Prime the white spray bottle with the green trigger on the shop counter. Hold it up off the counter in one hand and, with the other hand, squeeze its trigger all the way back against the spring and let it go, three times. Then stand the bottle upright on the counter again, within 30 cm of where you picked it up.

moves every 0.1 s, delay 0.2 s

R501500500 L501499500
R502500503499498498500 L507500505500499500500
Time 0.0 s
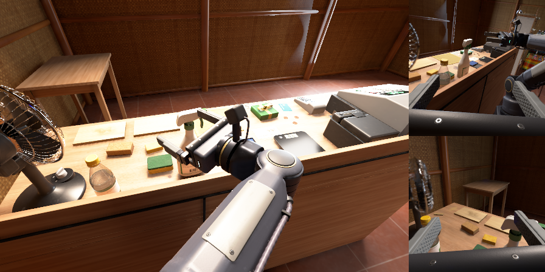C539 R486565340428507569569488572110e480553239 L396570267572507569569491428110e412549177

R502500507498495495500 L515501512500498501500
R503501512497492492500 L525500520500497502500
R503501516496490489500 L531500526499496502500
R504501518496489488500 L534501528499495502500
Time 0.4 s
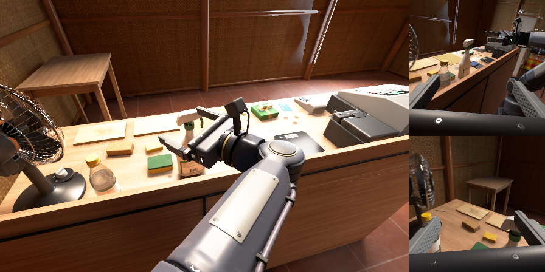C539 R486565343424514564562486577110e485548243 L402570272570508571571492430110e415548177

R505501518496488488500 L535502529500495501500
R505500518496489488500 L534502529500495501500
R504500518495489487500e517486533 L534501529499495502500
R505500518495488487500e515488534 L534501529499495502500
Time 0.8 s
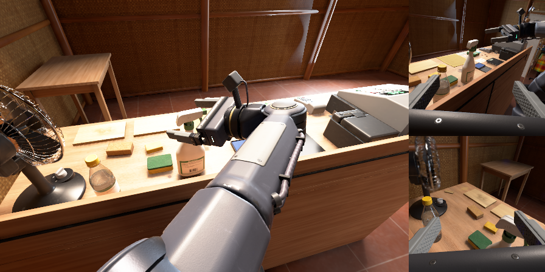C539 R488566352419535547543480588110e495540255 L418571286564510576577493436110e420544178

R506500518496488487500 L534502529500495502500
R506500518496489488500 L534502529500495502500
R505500517496489488500 L534501528499495502500
R505501517496488487500 L534501528499495502500
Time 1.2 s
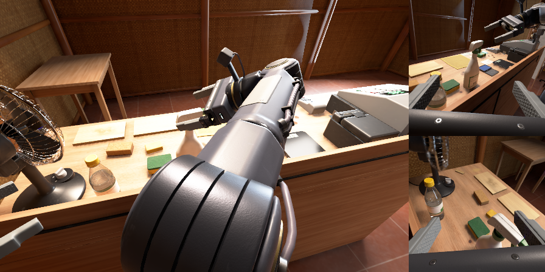C539 R489566359420551532525480595110e502536270 L431572297559512580581495441110e422543180

R505501517496488487500 L534501529500495501500
R505501516496489488500 L533501528500495501500
R505501515496489488500 L533501527500495502500
R505502515495488487500 L534501528500495502500
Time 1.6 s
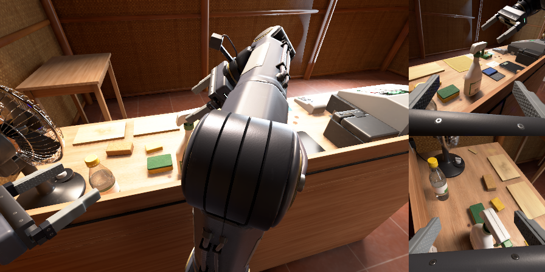C539 R491566366428568514504484599110e510535284 L445573310552514584585496448110e420543186

R504503514495488487500 L534502529499495502500
R504503512496490489500 L530501526500495502500
R503502509497491491500 L525499521501495501500
R502502507497492491500 L522500518500495501500e500501525
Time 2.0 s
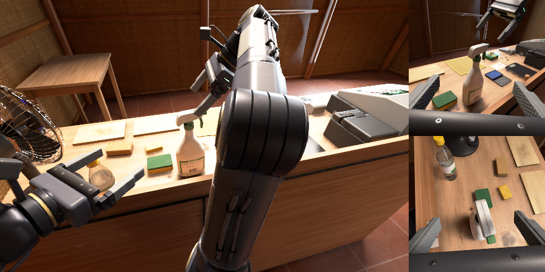C539 R493568373441581497484492598110e517537298 L460574323546516588589498454110e416544197

R502502506498493492500 L521501517499496501500
R503503506498494493500 L520500516500497501500
R502501503498495495500 L513499509500497501500
L504498502
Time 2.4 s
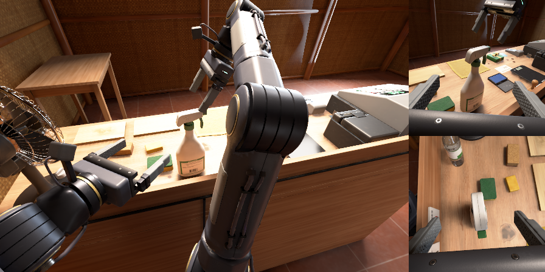C539 R494569376452587488473499596110e522540308 L469575331540517590591499459110e421542207

hold
hold
L501499499
R501500499
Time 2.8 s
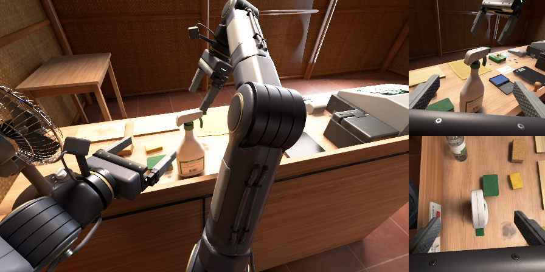C539 R494569377454588486471500596110e522541310 L470574332539518591592500461110e425541207

L501499498
hold
L501498498
L501499498
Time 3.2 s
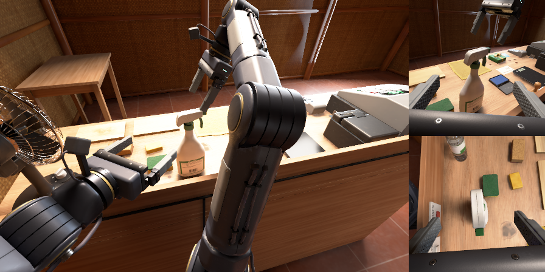C539 R494570377454588486471500596110e522541310 L470574332539518591592500461110e425541207

hold
hold
R494509497501500500460
R487520495501500500460
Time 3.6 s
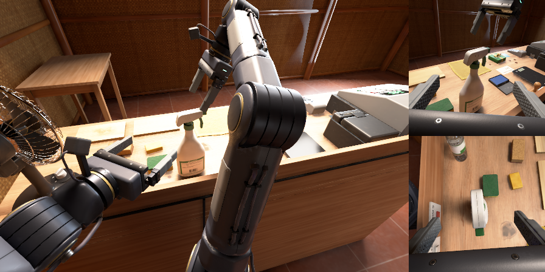C539 R494570377454588486471500596110e522540310 L470574332539518591592500461110e425541207

R483528494500500500460
R483530494500500500460
R487524495500500500460
R492514496501500500472
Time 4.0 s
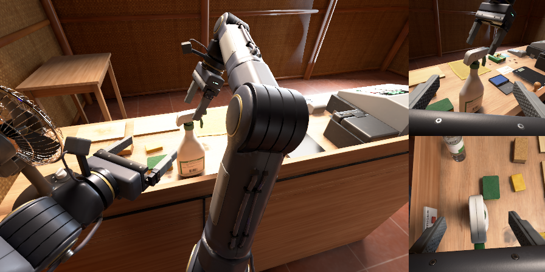C539 R488581375454588486471500596078e521539306 L470574332539518591592500461110e425541207

R497505497
R500500498
hold
R501499499500500500460
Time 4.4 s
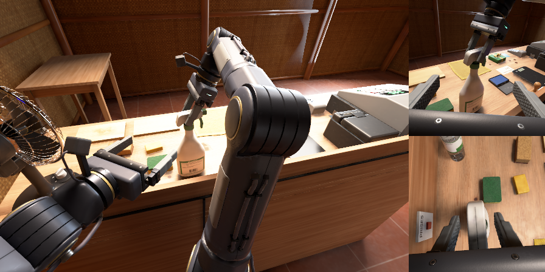C539 R485585374454588487471499596050e520538304 L470574332539518591592500461110e425541207

R501499498500500500460
R500499498500500500464
hold
hold
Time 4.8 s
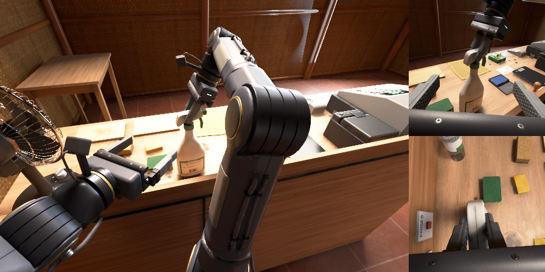C539 R486585374454588487471500596024e520539304 L470574332539518591592500461110e425541207

hold
hold
hold
R500498497
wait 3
R500490497499501500500 L501499500
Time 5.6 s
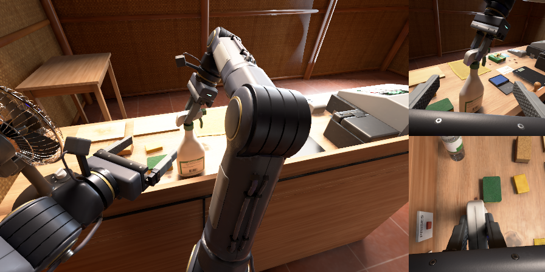C539 R485585374454588487471499596024e520538304 L470574332539518591592500461110e425541207

R499482497499503500500 L502500502
R498478497501508501500 L502500504
R498476496501513501500 L502500505501500500500
R498478493500516500500 L502500505
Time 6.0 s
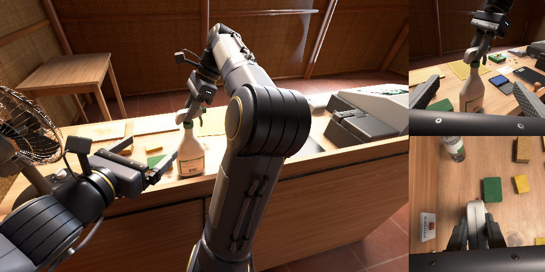C539 R485581374454588487474501597024e520538302 L471574333539518590592500461110e425541208

R496482492500516500500 L503501505
R495486491501516500500e489495477 L502501505
R495487489500516500500e487496476 L502501505
R494489486500516500500 L502500505
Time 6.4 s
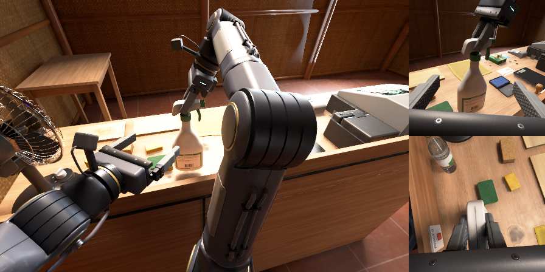C539 R483574371452588499498500600024e517536293 L472575336539517591592500461110e427541212

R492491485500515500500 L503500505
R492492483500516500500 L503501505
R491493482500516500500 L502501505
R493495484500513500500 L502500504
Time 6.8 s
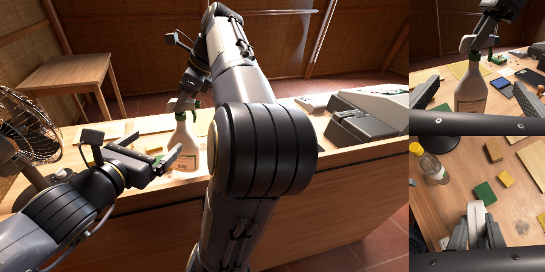C539 R480570366453588510522500598024e511535282 L473576339539517591592500461110e427541215

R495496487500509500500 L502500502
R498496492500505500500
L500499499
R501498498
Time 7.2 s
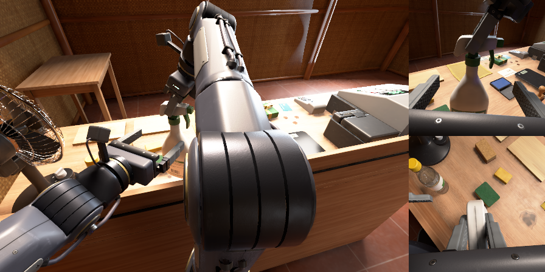C539 R477570361456588518539501592024e507535273 L473576341539517591592500461110e428541217

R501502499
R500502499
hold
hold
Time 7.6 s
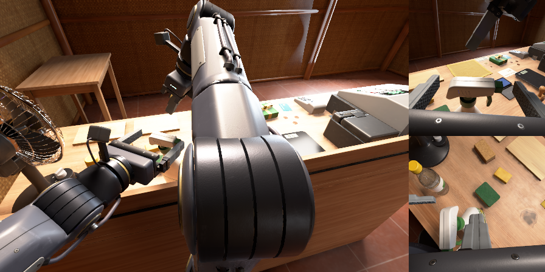C539 R477569360456588518539501592000e507535273 L473576341539517591592500461110e428542217

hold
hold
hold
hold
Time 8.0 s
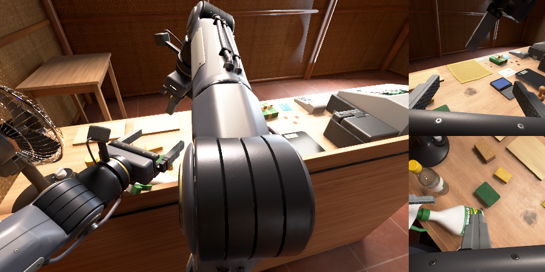C539 R477569360456588518539501592000e507535273 L473576341539517591592500461110e428542217

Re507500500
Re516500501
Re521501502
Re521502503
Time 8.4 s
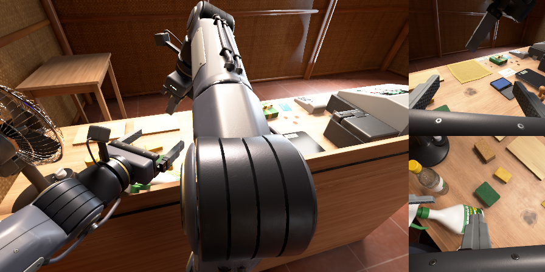C539 R477570360456588518539501592000e511535274 L473576341539517591592500461110e428542217

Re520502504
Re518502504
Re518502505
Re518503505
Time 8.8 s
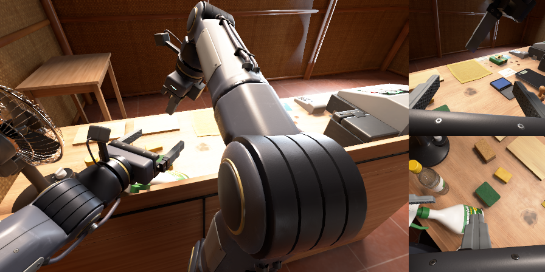C539 R477569360456588518539501592000e519536275 L473576341539517591592500461110e428542217

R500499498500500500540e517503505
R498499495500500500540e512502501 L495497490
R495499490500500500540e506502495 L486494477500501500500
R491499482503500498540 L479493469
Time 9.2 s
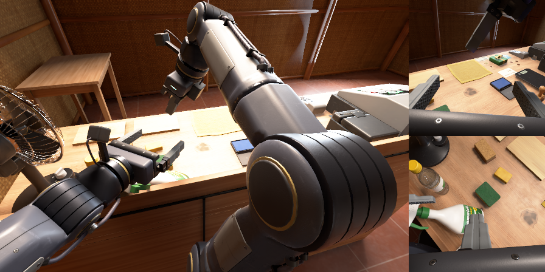C539 R476570360456588518539501592003e526537277 L472576340539517591592500461110e427541215

R487501476506499495530 L476493468500502500500e469509469
R486502474508499493500 L476494469501502500500
R486503473509499492500 L472497468
R486504470510499491500 L470498466500502500500
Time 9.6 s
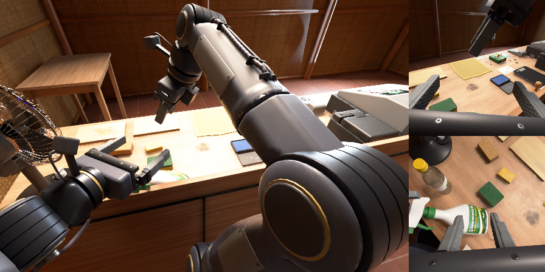C539 R472570353460589523538494592048e527538269 L464573329540517590591500459110e417544202

R485505469510498491500 L468499466499502500500
R485506470510498491500 L466500466499502500500
R485508471510499491500 L465501467500502500500
R486509472510499491500 L465501469500502500500
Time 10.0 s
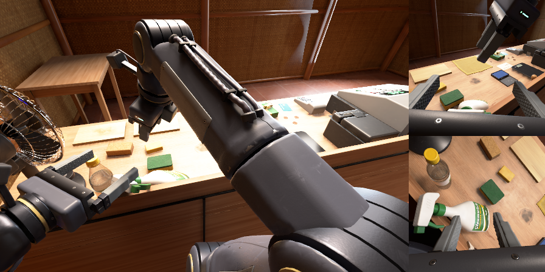C539 R465572340471589536534475591048e526541257 L450573314542517589590500457110e424541185

R487510473510498491500e497509478 L464501470500502500500
R487510475510498491500e497509479 L464501469500502500500
R488512476510499491500e490511474 L464501469500502500500
R489513478510499491500e493510479 L466500470
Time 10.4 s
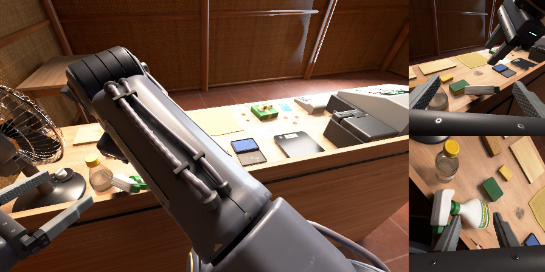C539 R459577328483585549528456586048e524545246 L434574300545517588589500455110e431541177

R490514480510498491500e499507488 L470500473501502500500
R491514482509498492500e502505494 L477500478
R493513486507499494500e503501500 L487500489
R495511490504500497500e504498504
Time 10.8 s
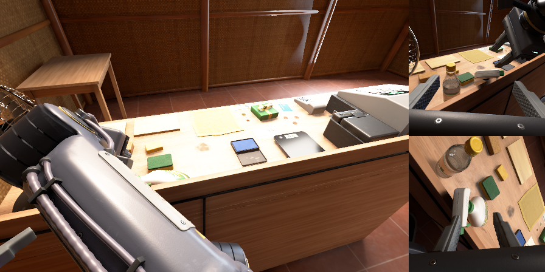C539 R453583318494577563518439577048e522549239 L419574287547517587588500452110e433541175

R498506495 L501499501
hold
hold
hold
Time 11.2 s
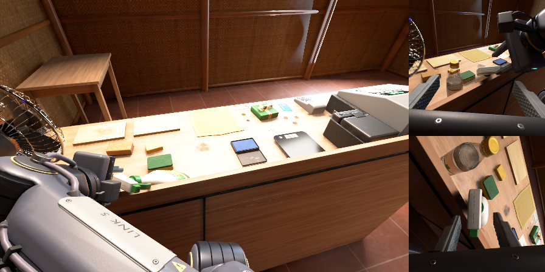C539 R452587315496575566516435575048e523548240 L418574286547517586588500452110e433541174

hold
hold
R502500502 L501500501
hold
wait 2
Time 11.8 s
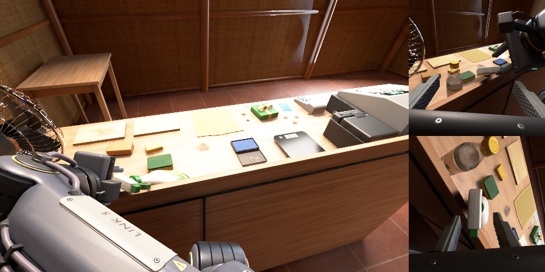C539 R452587316496575566516436575048e523548240 L418574286547517586588500452110e433541175

R501506504501499501500
R501512508502499502494
R500515511502499503500
R499517514502499504500
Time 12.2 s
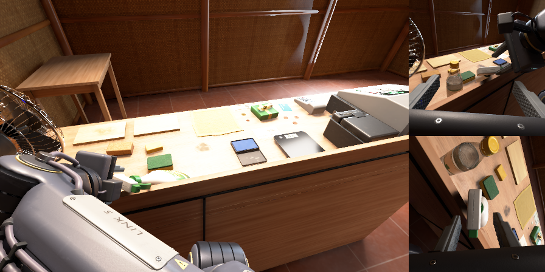C539 R452588317495575566516435574048e523549240 L418574286547517586588500452110e433541175

R499517515503499504500
R499516515503499503500
R499511511501500502500e498496506
R500506507500500501500e501494510
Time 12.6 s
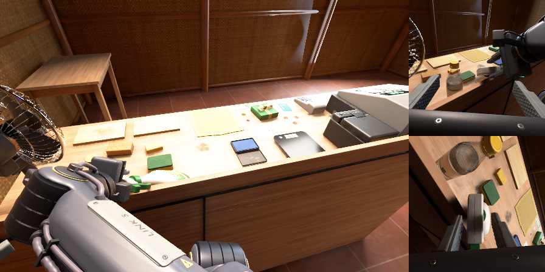C539 R451596323491572569518433572042e521549239 L418574286547517586588500452110e433541175

R501503503e502497506 L501499501
hold
hold
R500499500500500500460
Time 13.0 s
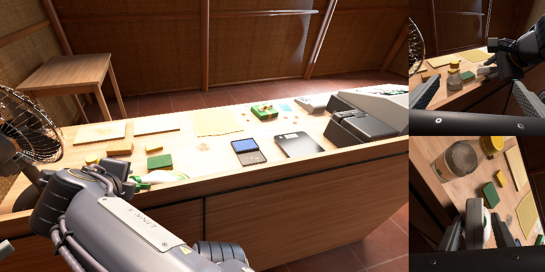C539 R451599326490571569519433572042e522547242 L418574286547517586588500452110e433541175

R501499500500500500460
R501500500500500500460
R501500500500500500462
hold
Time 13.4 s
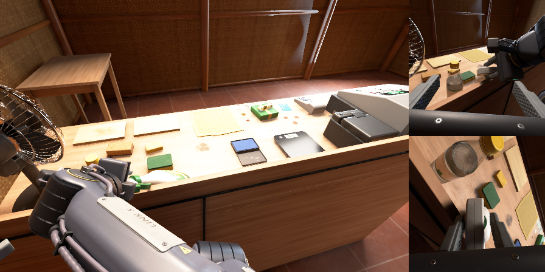C539 R451598326490571569519433572026e522547242 L418574286547517586588500452110e433541175

hold
hold
hold
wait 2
R503495504496500503500e503498503 L507500505
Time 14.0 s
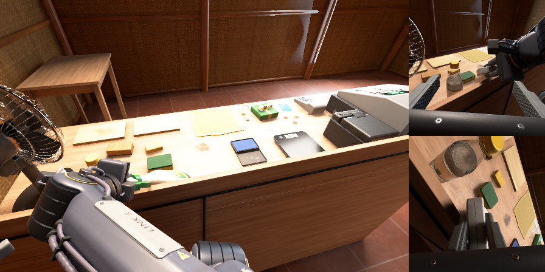C539 R451598326491570571518431570024e521547241 L418574286547517586588500452110e433541175

R506489507493500505500e504499503 L514500510
R508486511491500506500e506497507 L525499518499499501500
R511486515491500507500e505497509 L532499525
R514486518490500508500e503496508 L536499528500499500500
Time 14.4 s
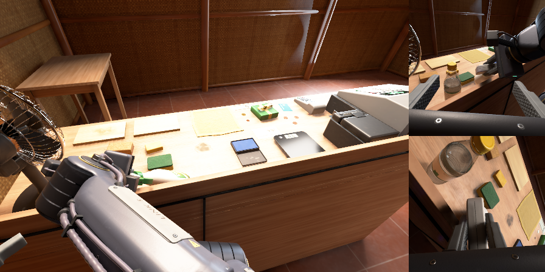C539 R453595329487575565522438576024e522547242 L424574291547517587588500453110e433540175

R515485519490501509500e505494512 L536500529500498500500
R515485520490501509500e510492519 L534500530
R516485520490500508500 L533501530500498500500
R517481521491500508500 L533501531500498500500
